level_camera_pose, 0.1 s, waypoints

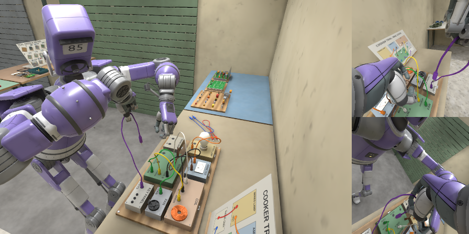R -165 373 622, 16 98 13, -17 -10 98, 0, tips 17 40 106, 19 50 107, 6 45 63, -10 43 56. L -65 469 651, -33 93 -17, -45 0 89, 13, tips 17 -27 107, 17 -67 108, 7 -44 74, -10 -40 66. Base. Camera 694, 0 50 86, 100 -1 0
R459593406516598513483490598000t500500500i500500500m500500500r500500500 L484617413467593483455500589013t500500500i500500500m500500500r500500500 B500500500

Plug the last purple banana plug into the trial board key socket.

Rt501510495i502491494 L482616411468594486462500592013t500499501i500501500m500500499r501500500
